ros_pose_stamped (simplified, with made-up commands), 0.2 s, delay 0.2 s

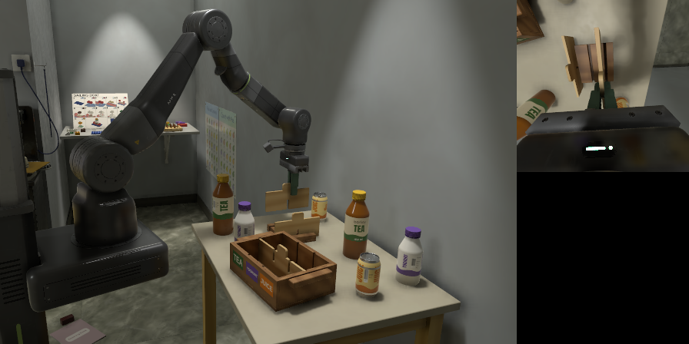R 628 -33 137, 0 0 -100, 23 97 0, 5. Base. Camera -189 -984 525, 56 79 -25, 82 -58 2
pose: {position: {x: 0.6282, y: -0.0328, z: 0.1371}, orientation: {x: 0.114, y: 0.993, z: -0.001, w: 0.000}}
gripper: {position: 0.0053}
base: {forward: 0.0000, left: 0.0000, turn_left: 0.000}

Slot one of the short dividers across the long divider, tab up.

pose: {position: {x: 0.5925, y: -0.1064, z: 0.1689}, orientation: {x: 0.089, y: 0.996, z: 0.000, w: 0.001}}
gripper: {position: 0.0004}
